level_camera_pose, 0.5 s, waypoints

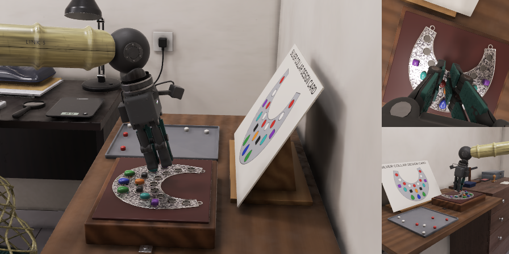R -64 433 979, 25 97 -1, -6 0 -100, 13. Base. Camera 1380, 0 35 94, 100 -1 0
R484608495525597499494500400013 B500500500

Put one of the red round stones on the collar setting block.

R485613490525597498494500400008
